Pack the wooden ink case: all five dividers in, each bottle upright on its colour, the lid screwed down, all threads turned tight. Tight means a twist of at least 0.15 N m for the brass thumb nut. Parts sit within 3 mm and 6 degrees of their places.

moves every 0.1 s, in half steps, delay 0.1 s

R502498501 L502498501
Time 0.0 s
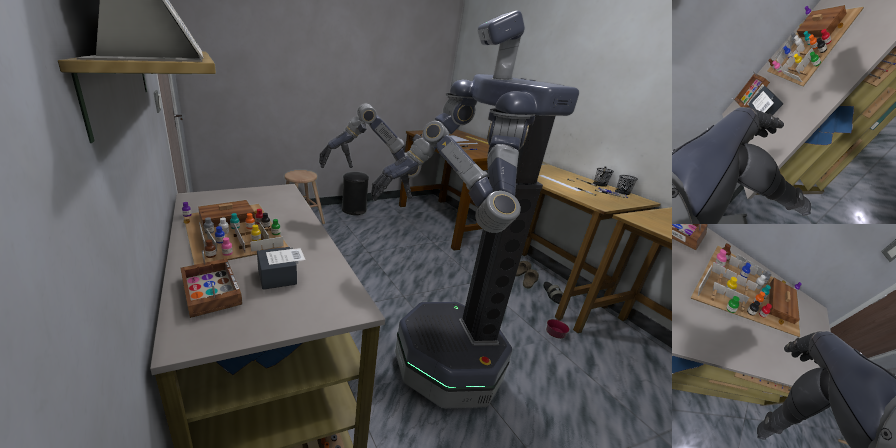C526 R504610613500600500400500495096t515488623i521606624m504606625r487607622l472604602e583613631 L550609530500600500600500505096t515512623i521394624m504394625r487393622l472396602e614598476

hold
Ri501500500r500489501l500498501
Ri502500500m501500500r500458494l502476507
Ri502500500m502500500r502437467l506446496
Rm502500500r503450448l507440468
Rl505463455
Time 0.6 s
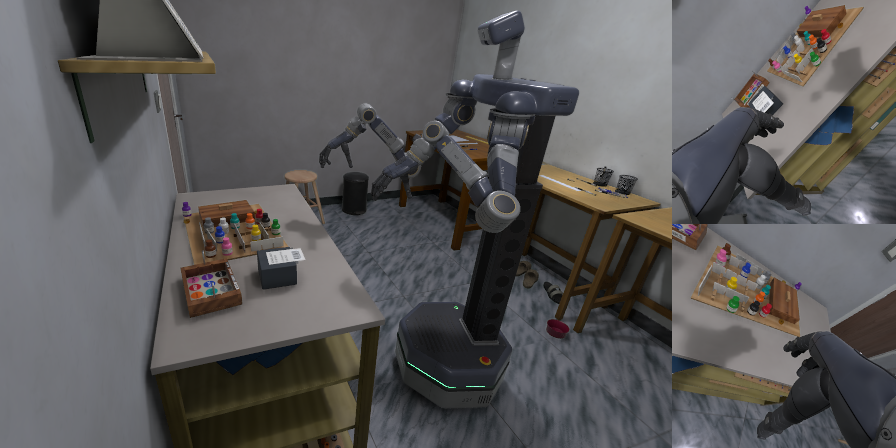C526 R504610613500600500400500495096t515488623i523605624m506606625r489542590l477549597e583613631 L550609530500600500600500505096t515512623i521394624m504394625r487393622l472396602e614598475

Rr501497480l501490465
Rl500500486
R503500503t500501500i500498501m500499500r500501495l500501494
R509498514t500509501i500488501m500491500 L507498495
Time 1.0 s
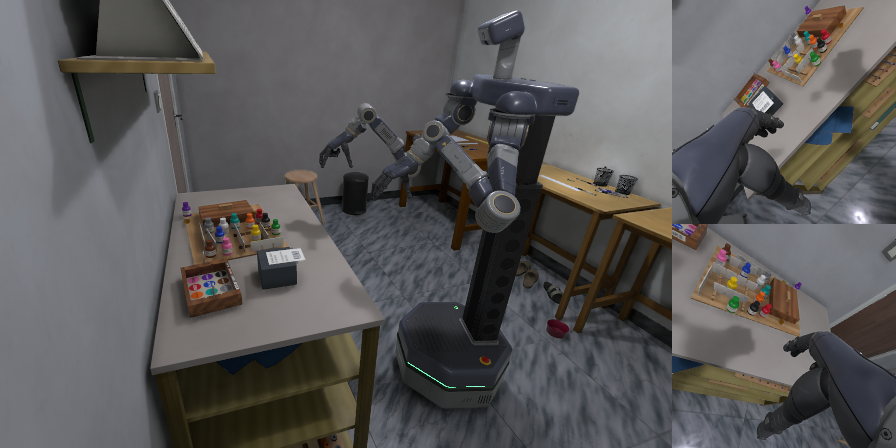C526 R504610613500600500400500495096t515488623i523605624m506606625r490539570l478538562e583613631 L550609530500600500600500505096t515512623i521394624m504394625r487393622l472396602e614598475

R519496533499504502500t500511501i500486501m500488500 L512496484500498503500
R534492559500506503500t500514501i501489500m500488500 L516492469499496504500
R547490580502508501500t500512500i501490500m500488500 L524488457498496506500
R553490591502510501500t500512500i500489500m500488500 L528486450499496507500
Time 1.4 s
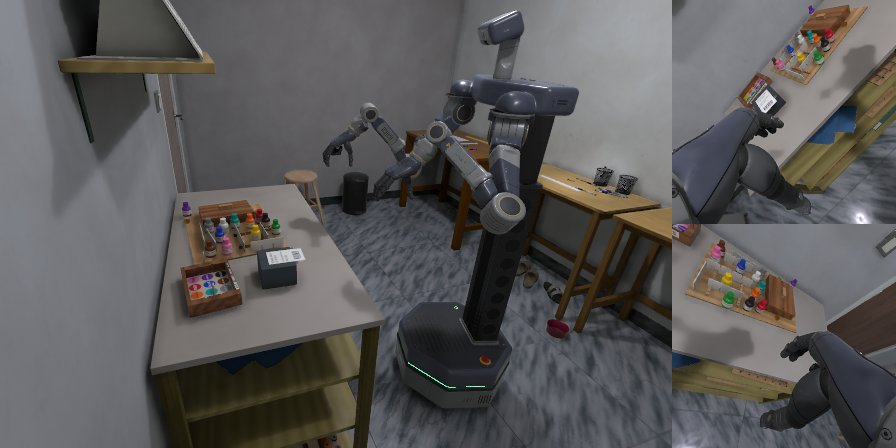C526 R509609622499600500400499498075t515502624i524591626m506593625r490540566l478539560e586616634 L552608525498600500600502507096t515512623i521394624m504394625r487393622l472396602e622600474

R553490594499510502500t500513500i500489500m500488500 L526486449500494506500
R553490594499508502500t500512500i500489500m500488500 L525486447499494504500e561504494
R552490593502508501500t500510500i500488500m500488500 L525488447498496506500e562502498
R552490593502510501500t500509500i500487500m500488500 L525488447498496506500e563506504
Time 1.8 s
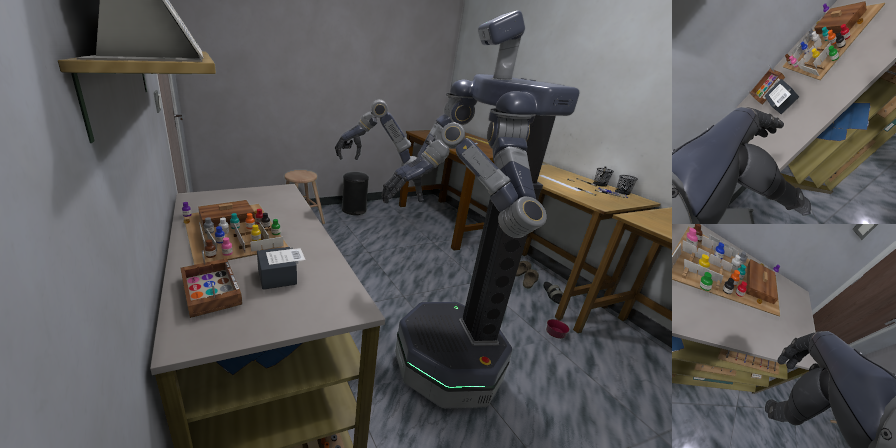C526 R520607643497600500400497505045t515517624i524576626m506577625r490540566l479539560e591619640 L557605513494600499599507511096t515512623i521394624m504394625r487393622l472396602e636601474

R552490593500510500500t500509500i500488500m500488500 L526488449500494506500e559508509
R553490594500510500500t500510500i500493500m500495500 L526486449500494506500e558508513
R553490594500510503500t500504500m500495500 L526486449498496506500
R552490593500510503500t500504500 L525488447498496506500e540520527
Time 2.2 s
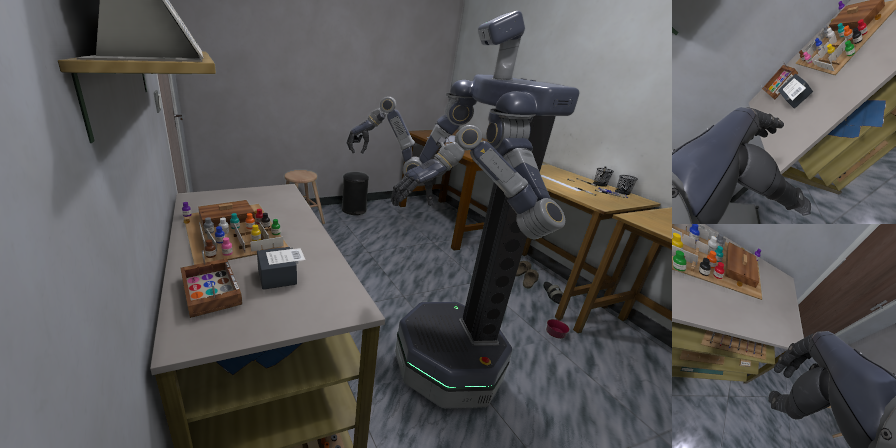C526 R531605663496600500401496513021t515528625i524563626m506566626r490540566l479539560e594620647 L562603502489599498598511514096t515512623i521394624m504394625r487393622l472396602e649603477

R552490593502508501500t500503499i500497499m500497499 L525488447500494506500e521538540
R552488593502508501500t501513497i499493498m500494498r500500498l500500498 L525488447500494506500e506544545
R552490593502510501500t500502500i500501500m500499500r499500500l501500500 L526488449498494506500e497540543
R552490593500510503500i500503501m500501501r500500501e508492549 L527488447498494506500e490536539
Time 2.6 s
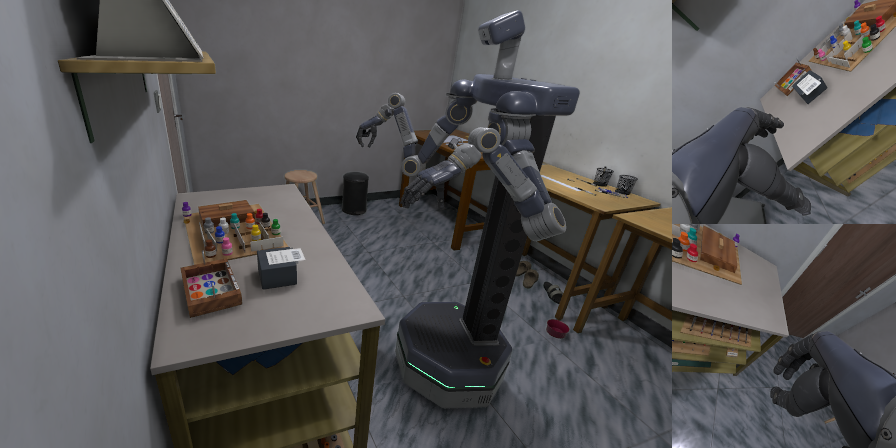C526 R542602683495600501402494519008t516536623i523558625m506560624r490540565l478539559e594619654 L567600490484599497597516518096t515512623i521394624m504394625r487393622l472396602e652612486

R553490591499510502500r500500501l500500501e523492565 L527488447499496504500e484530534
R547490580500508500500i500501500e527492560 L524490454499496504500e482522524
R537494561502506501500t500499500e521492542 L517492465499496504500e483514517
R522496535502504501500e513496522 L510494479e486508509
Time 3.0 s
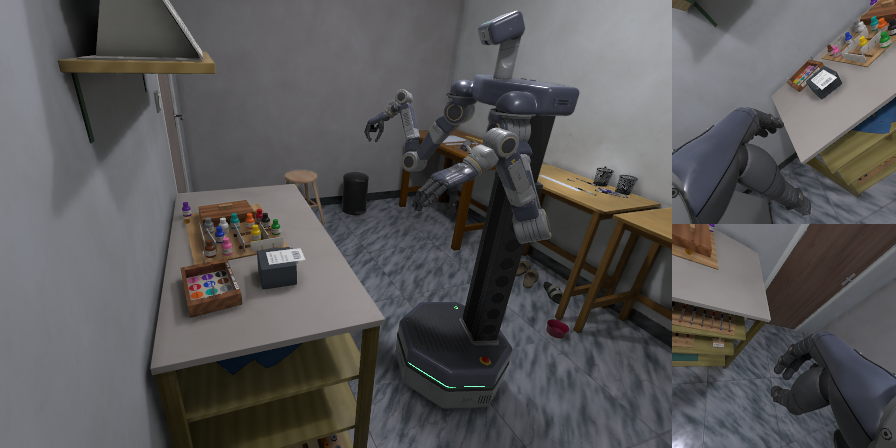C526 R552601702494600501404493526015t515532624i524562626m506562625r490540566l478539560e598617666 L573598479481598496596520521096t515512623i521394624m504394625r487393622l472396602e649617492

R509496514 L505498491
hold
hold
hold
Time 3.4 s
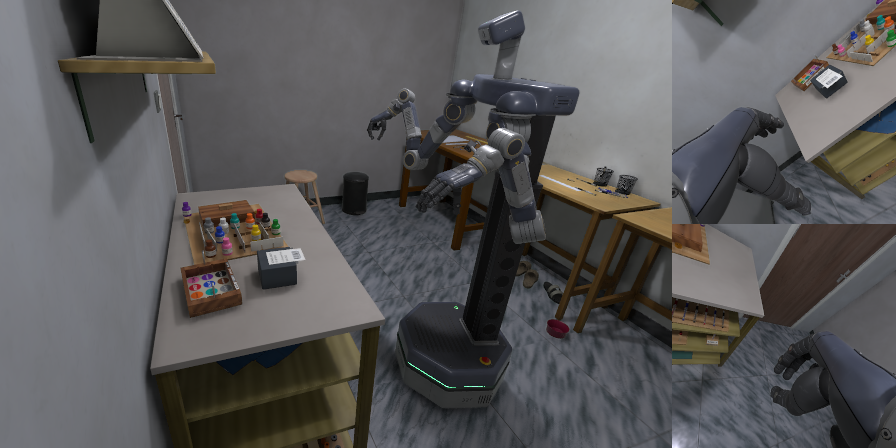C526 R554600705493600502404493527016t515531624i524562625m506562625r490540566l478539560e599617667 L573598477480598496596520522096t515512623i521394624m504394625r487393622l472396602e648618493

hold
hold
L504498501
hold
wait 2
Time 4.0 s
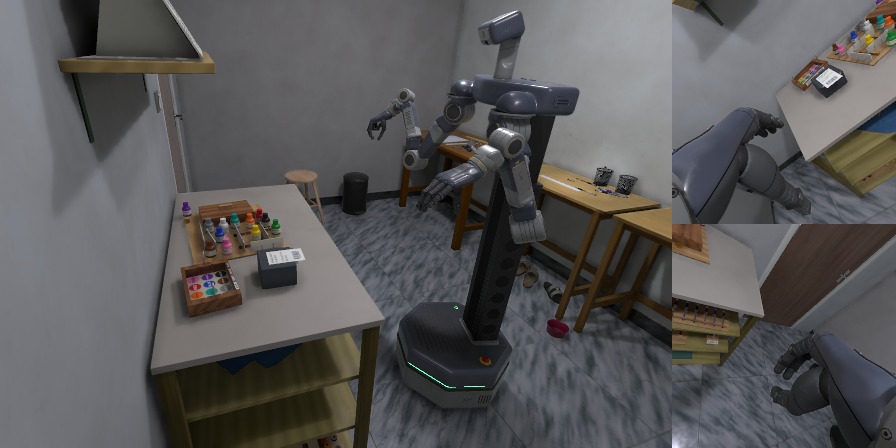C526 R554600705493600502404493527016t515531624i524562625m506562626r490540566l478539560e599617667 L574597478480598495595520522096t515512623i521394624m504394625r487393622l472396602e648618493

R503498500
R500492503502500501500e505498510
R495482506505500504500e508496518
R489474509506500508500e510494522
R488466511509500511500e510490528
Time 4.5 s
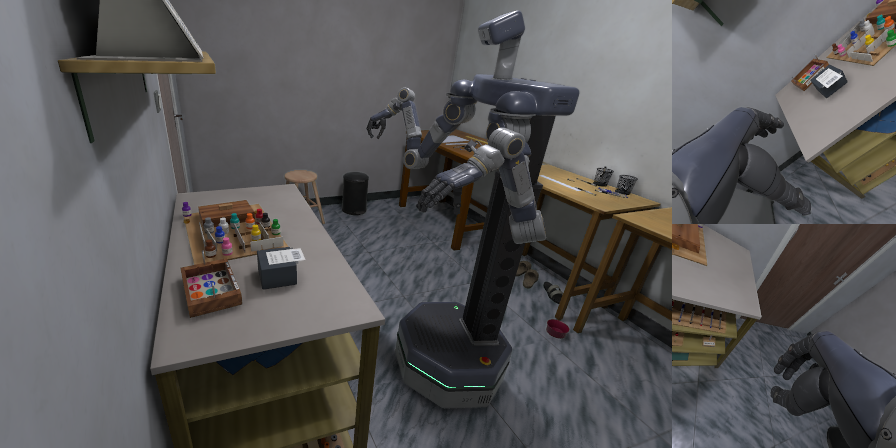C526 R552597706490599505404489526016t515531624i524562625m506562626r490540566l478539560e600616671 L573597478480598495595520522096t515512623i521394624m504394625r487393622l472396602e648618493

R485458511512500510500e517488536
R482452511514498512500e523484544
R482452508514498512500e530480547
R483456504512496510500e536478550
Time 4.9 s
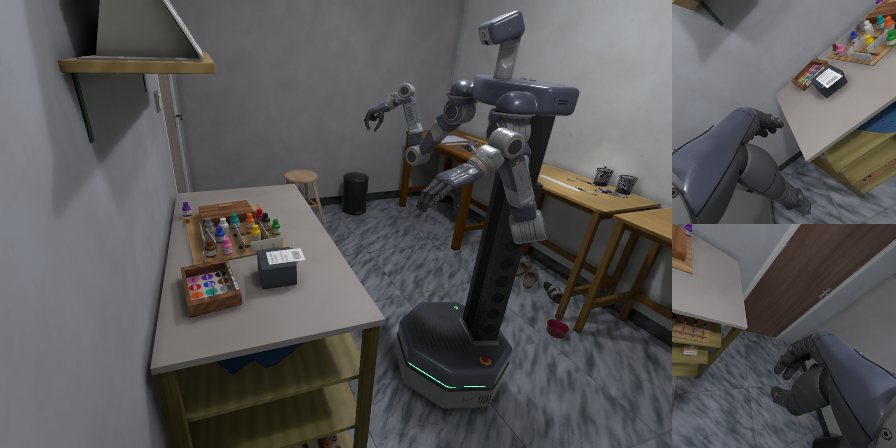C526 R547586709481597516405478523016t515531624i524562625m506562626r490540566l478539560e605613680 L573597478480598495596520522096t515512623i521394624m504394625r487393622l472396602e648618493

R484460500511496509500e545476552
R487470499509496508500e552474553
R491482495506494505500e560472550
R497498492503494500500e566468546
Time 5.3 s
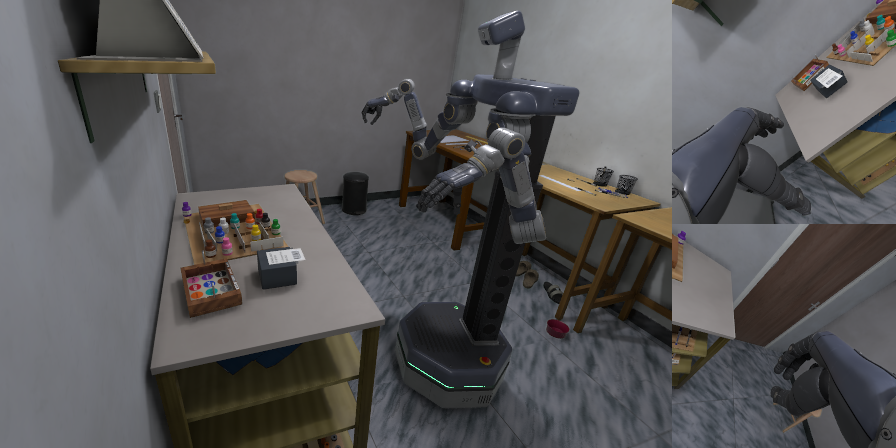C526 R544581709477595520406473519016t515531624i524562625m506562626r490540566l478539560e616607692 L573597478480598495595520522096t515512623i521394624m504394625r487393622l472396602e648618493

R502512491498496496500e571466540
R508524491494498495500e572468533
R514534493491500492500e571468528
R519540493488502490500e571468522
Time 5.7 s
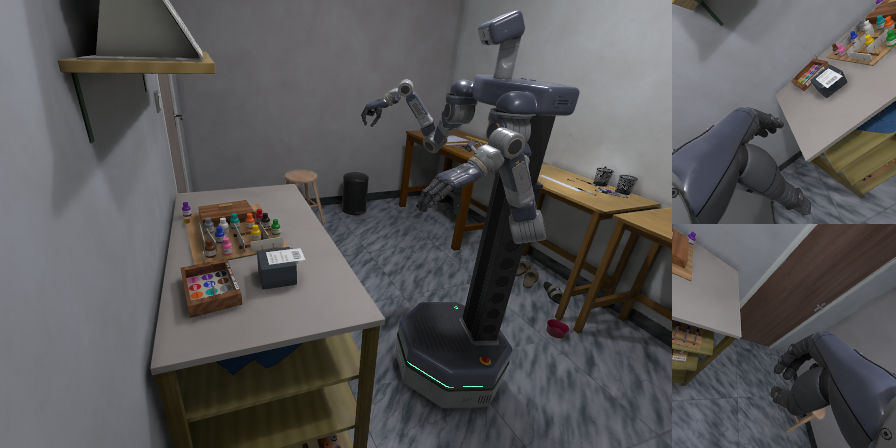C526 R545586707481597517404478518016t515531624i524562625m506562626r490540566l478539560e631599699 L574597478480598495595520522096t515512623i521394624m504394625r487393622l472396602e648618493

R524544494485504490500e566468515
R525544495485506490500e560474510
R527542497487506491500e551476505
R524536497488504492500e544480501
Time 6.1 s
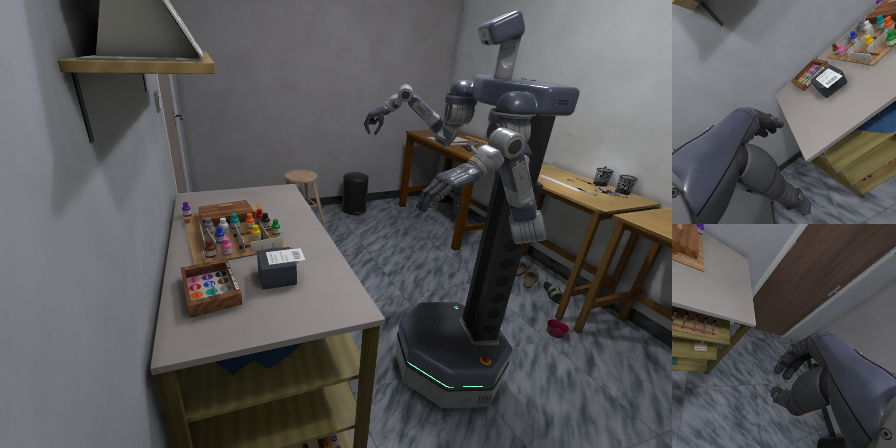C526 R551596706490599507404488524016t515531624i524562625m506562626r490540566l478539560e644593702 L573597478480598495596520522096t515512623i521394624m504394625r487393622l472396602e648618493

R521528497490504494500e534484500
R515518497494504495500e521490500
R508508499e508496499
R503500500500500500500e503500500
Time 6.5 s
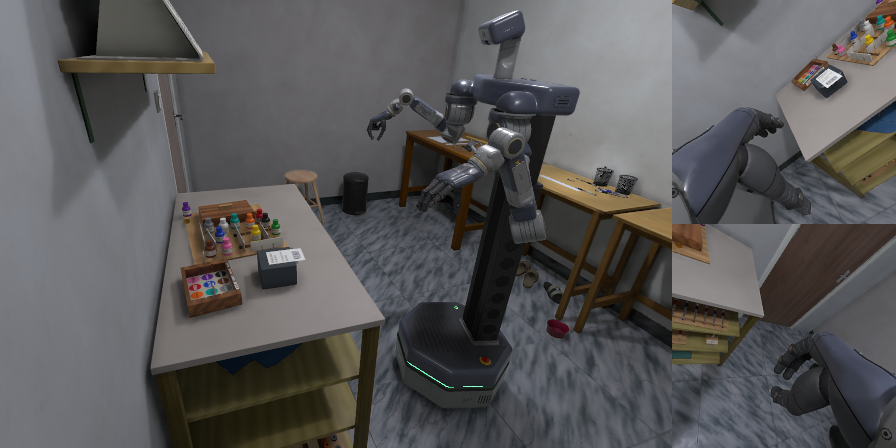C526 R554600705493600502404493527016t515531624i524562625m506562626r490540566l478539560e649591702 L574597478480598495595520522096t515512623i521394624m504394625r487393622l472396602e648618493

hold
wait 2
R503506500e500506500 L503506500e498506499
R503518500e500520500 L503518500e498520499
R503532500e500534500 L500534500e498534499
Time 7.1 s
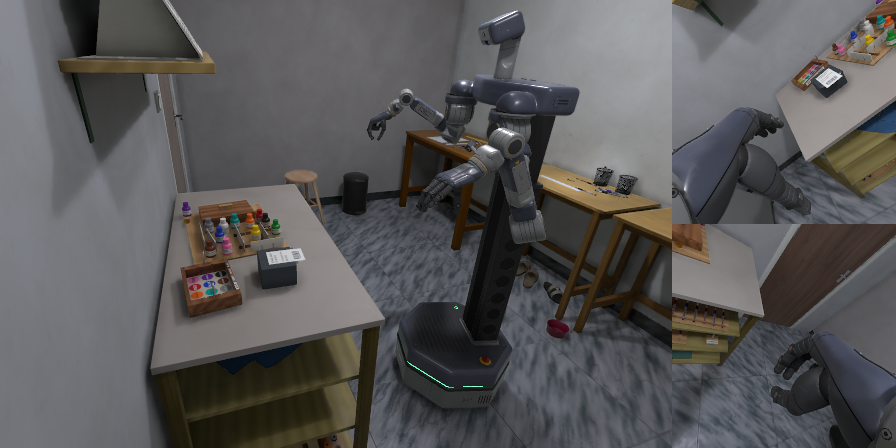C526 R554602705493600502404493527016t515531624i524562625m506562626r490540566l478539560e649593702 L574599478480598495596520522096t515512623i521394624m504394625r487393622l472396602e648620493

R501544498e501544498 L500546500e500544503
R501554498e502552494 L501554498e501552511
R503550500e501550496 L504550498e501550511
R503542500e501544498 L503542500e500544503
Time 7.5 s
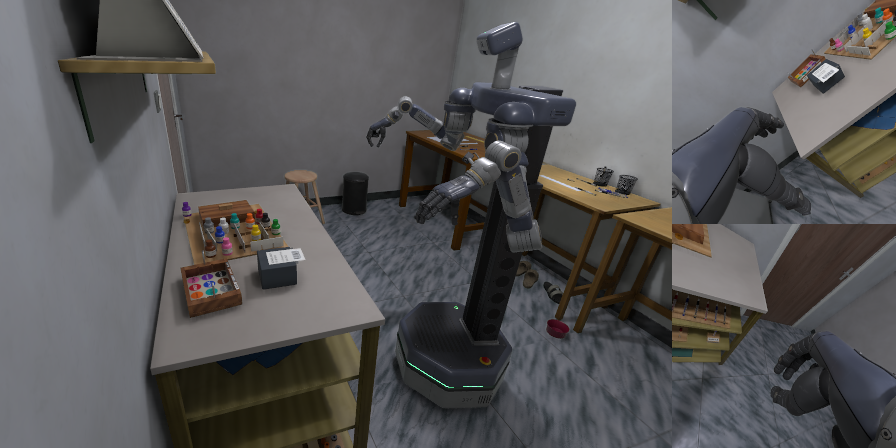C526 R554612705493600502404493527016t515531624i524562625m506562626r490540566l478539560e650603701 L573609478480598495596520522096t515512623i521394624m504394625r487393622l472396602e648630495

R503538500e500538500 L503538500e500538497
R501538498e500540500 L503540500e500540500
R501536498e499540502 L501538498e500538497
R501538498e500540500 L501538498e500538497
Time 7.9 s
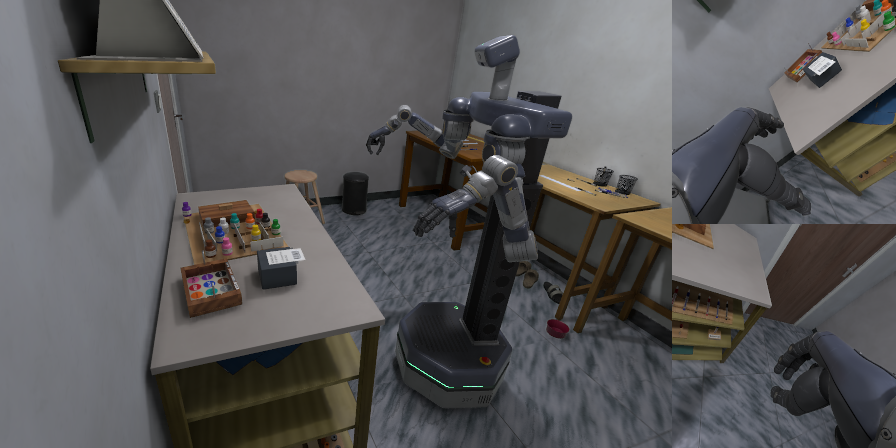C526 R554621705493600502404493527016t515531624i524562625m506562626r490540566l478539560e650612701 L574618478480598495595520522096t515512623i521394624m504394625r487393622l472396602e648639495

R503538500e500538500 L503538500e500538497
R503534500e500536503 L503536500e500538494
R503524500e498530506 L503526500e499530483
R501512498 L501512498e499514486
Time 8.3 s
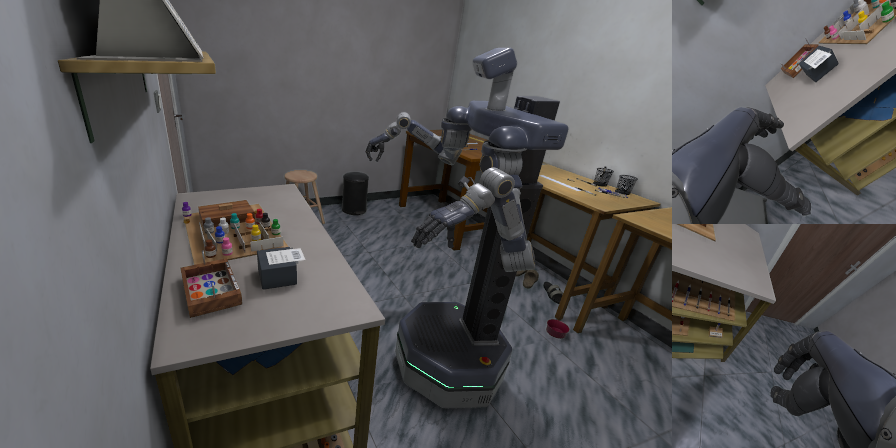C526 R554629705493600502404493527016t515531624i524562625m506562626r490540566l478539560e650620702 L574626478480598495596520522096t515512623i521394624m504394625r487393622l472396602e648647493

hold
hold
hold
hold
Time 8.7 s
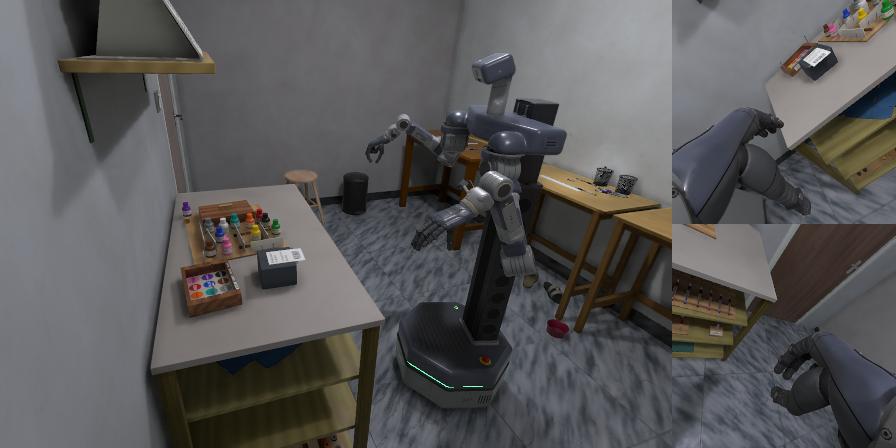C526 R554630705493600502404493527016t515531624i524562625m506562626r490540566l478539560e649620702 L573627478480598495596520522096t515512623i521394624m504394625r487393622l472396602e648647492

hold
B504501505
B512503515
B522506527
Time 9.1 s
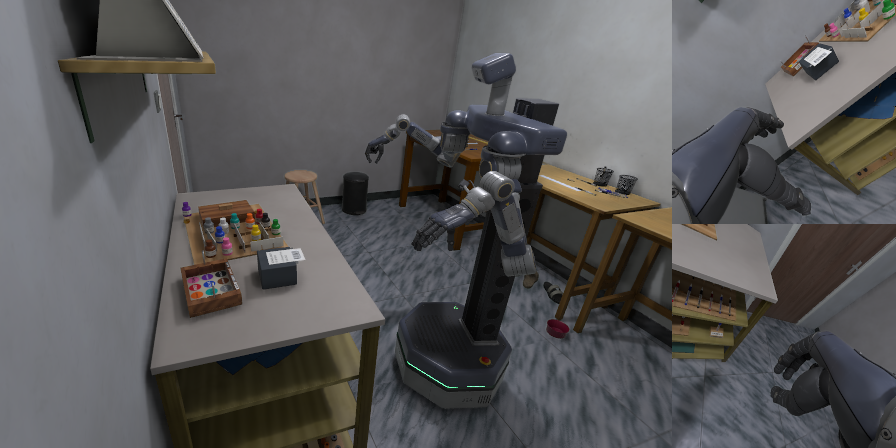C526 R550630703493600502403492525016t515531624i524562625m506562626r490540566l478539560e645620701 L574627476480598495595521523096t515512623i521394624m504394625r487393622l472396602e648647492

L494504498 B532510539
B540513549
B547515558
B553517565
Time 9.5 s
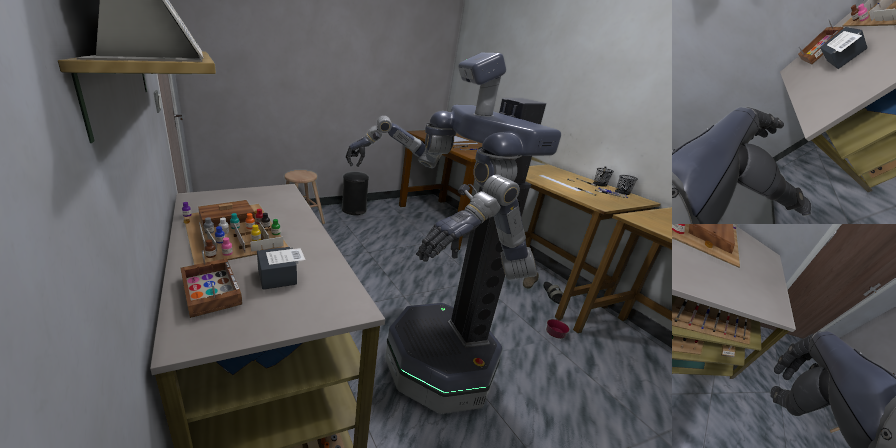C526 R518630680493600501401493511016t515531624i524562625m506562626r490540566l478539560e613620692 L574627459481598492591520537096t515512623i521394624m504394625r487393622l472396602e645647486

B557519571
B560520575
B561520577
B560520576
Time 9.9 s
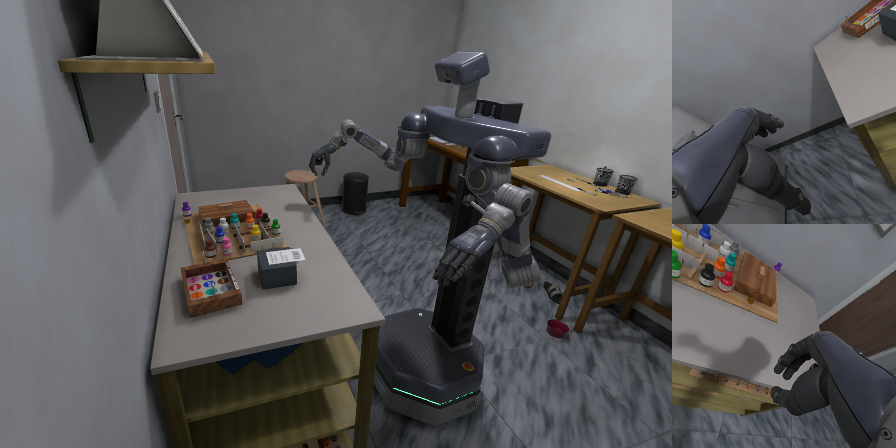C526 R475630636493600500401493488016t515531624i524562625m506562626r490540566l478539560e565620670 L579627434484598488580520556096t515512623i521394624m504394625r487393622l472396602e643647475

B558520573
B555518568
B549516562
B543514553
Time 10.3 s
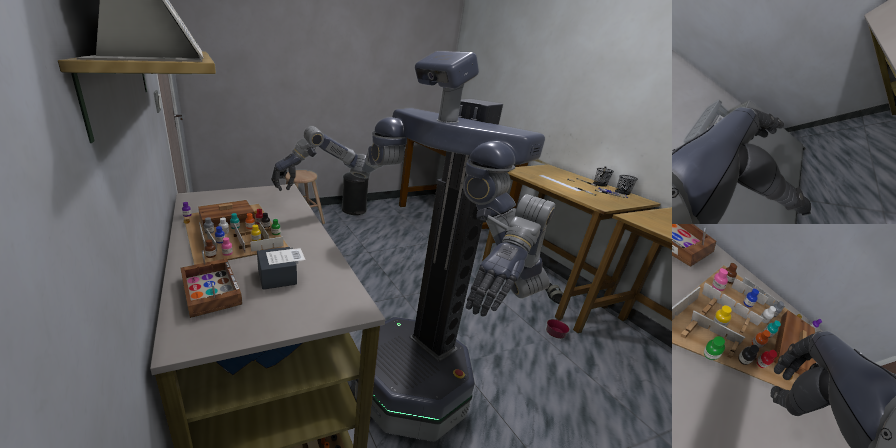C526 R445630587493600498406493468016t515531624i524562625m506562626r490540566l478539560e526620639 L590627411486598485567520572096t515512623i521394624m504394625r487393622l472396602e643647466

R505498504 B535511544
B526508533
B517505521
B508502509
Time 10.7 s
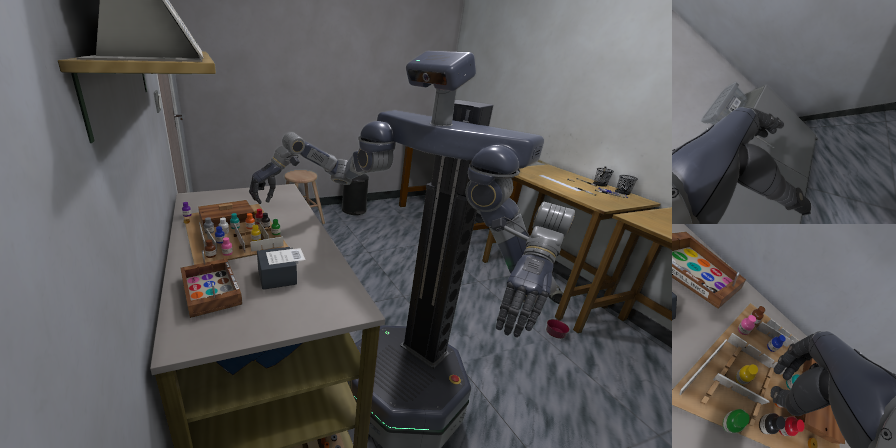C526 R435630561493600498409493458016t515531624i524562625m506562626r490540566l478539560e510620621 L597627400488598484559520578096t515512623i521394624m504394625r487393622l472396602e644648461

hold
hold
hold
hold
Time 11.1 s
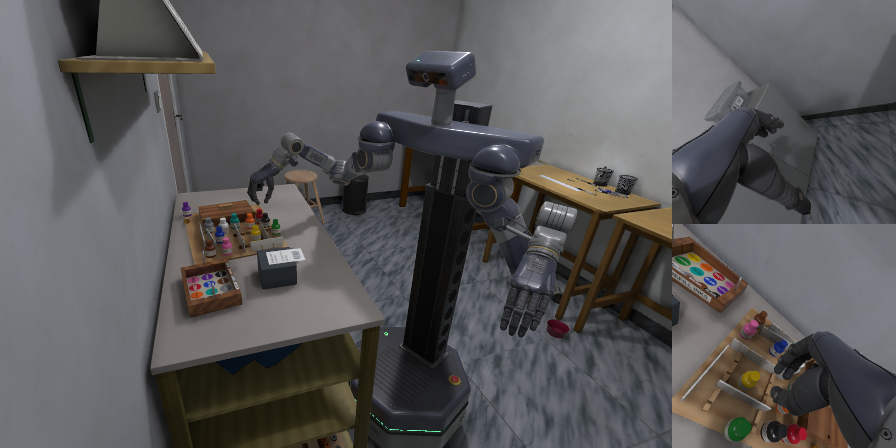C526 R435630561493600497410493458016t515531624i524562625m506562626r490540566l478539560e509620621 L598627401488598483558521578096t515512623i521394624m504394625r487393622l472396602e644648460

hold
hold
hold
hold
R500478500e485502493
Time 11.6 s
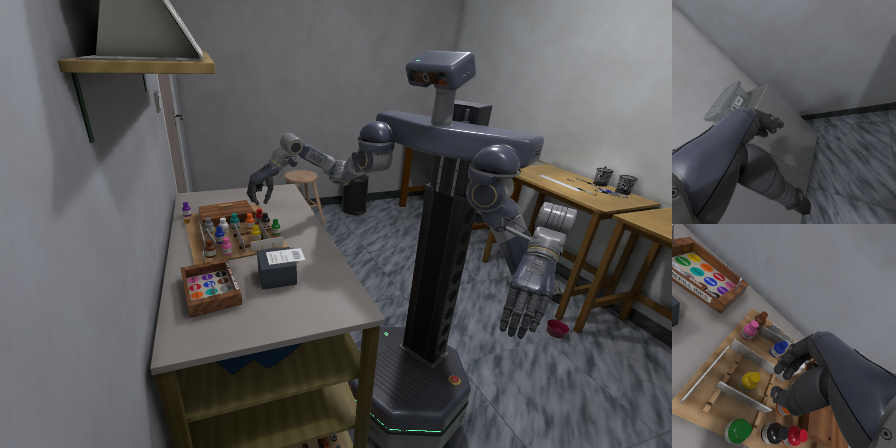C526 R435630560493600497410493458016t515531624i524562625m506562626r490540566l478539560e509620620 L597627401488598484559520579096t515512623i521394624m504394625r487393622l472396602e644647460

R491464498e469502484
R471490491e462520467
R449530485e467530461
R436558482
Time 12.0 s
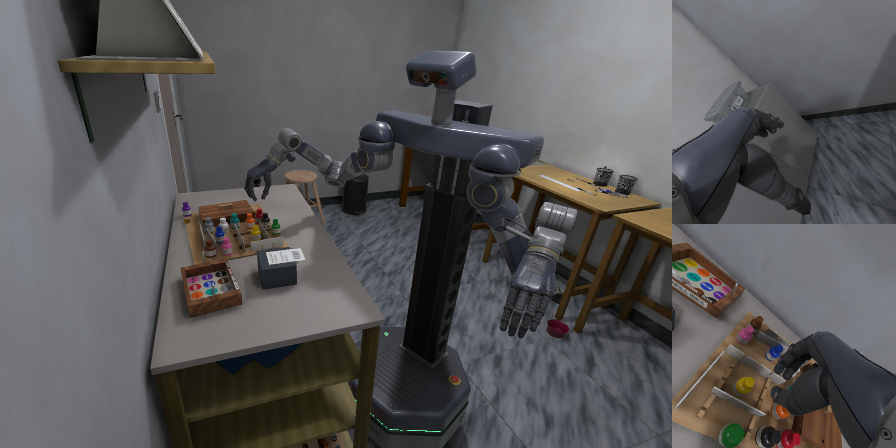C526 R430627559493600497410493458016t515531624i524562625m506562626r490540566l478539560e502624614 L597627401488598484558520579096t515512623i521394624m504394625r487393622l472396602e644647460

R435570483
R442568484
R452560488
R468548491499502502500
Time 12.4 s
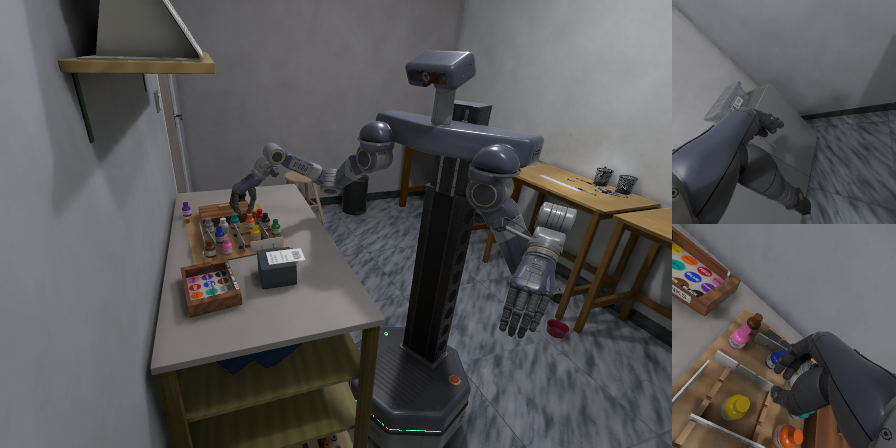C526 R416642555494600498410494458016t515531624i524562625m506562626r490540566l478539560e498628608 L597627401488598484559520579096t515512623i521394624m504394625r487393622l472396602e644647460

R483538496
R493522499
hold
hold
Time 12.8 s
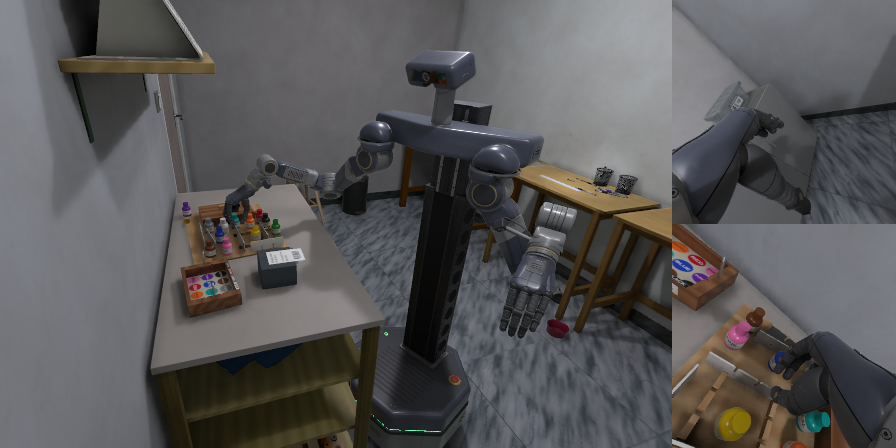C526 R413649554494600497409493458016t515531624i524562625m506562626r490540566l478539560e499631606 L597627401488598484558520579096t515512623i521394624m504394625r487393622l472396602e644647461

hold
hold
R501510498500498500500
R501522498e504504501
R500528500
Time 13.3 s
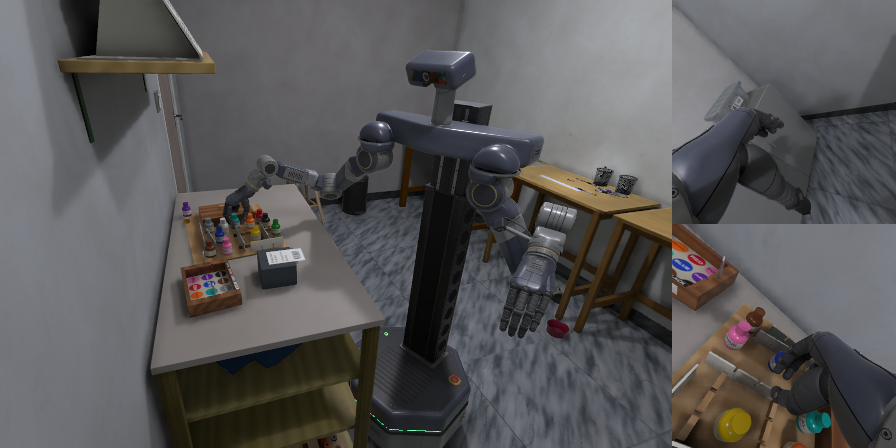C526 R413651554494600497410493458016t515531624i524562625m506562626r490540566l478539560e499631606 L597627401488598484558520579096t515512623i521394624m504394625r487393622l472396602e644647460

R502526501m500499500
R502526501t500506498i500497499m500496498r500500499l501500499
R502522501t500503500i500497500m500496500r500500499l501500500
R503518500t500503500i500496500m500496500r500501500
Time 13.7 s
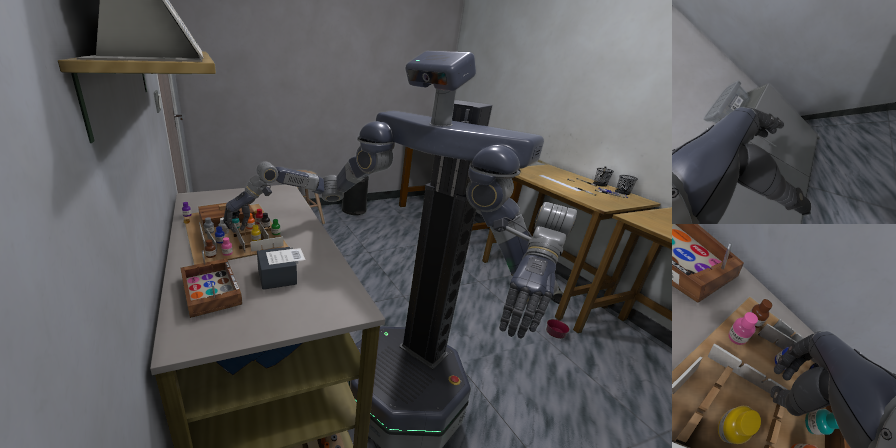C526 R412657554494600497410493458011t515534623i524561625m506560625r490540566l479539559e501634605 L597627401488598484558520579096t515512623i521394624m504394625r487393622l472396602e644647460

R502514501t500501501i500497501m500497501r500500501
Rt500503500i500495500m500495500
Rt500503500i500495500m500495500
Rt500504500i500494500m500495500
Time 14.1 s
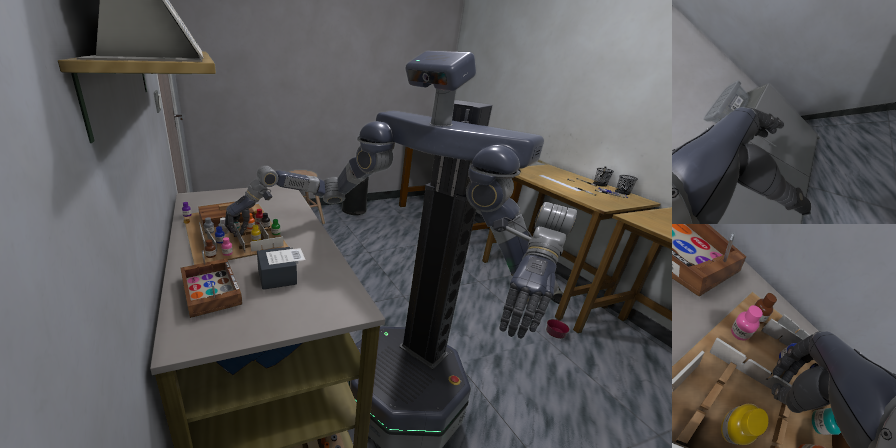C526 R412659554494600497410493458002t515537624i524555626m506554625r490540567l479539560e502635605 L597627401488598484558520579096t515512623i521394624m504394625r487393622l472396602e644647460

Ri500495500
Rt501508497i499496498m500496497r500500499l500500499
Rt503524489i497489494m499489493r500500497l500500498
R502496501t505537479i495483490m498483488l500500497
